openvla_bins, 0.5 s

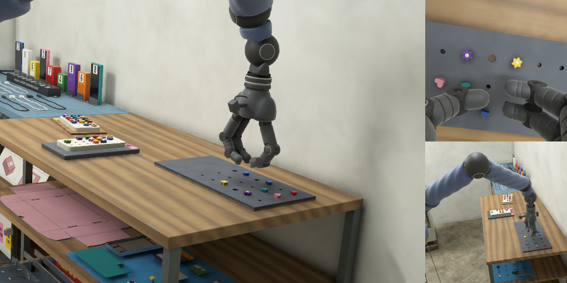R 81 52 1455, -11 97 24, -68 -24 69, 16, tips 0 -20 158, 15 19 160, -15 19 161. Base. Camera 429, 9 -97 -22

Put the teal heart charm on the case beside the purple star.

155 163 118 128 136 129 28 128 128 128 128 128 128 128 128 128 128 128 128
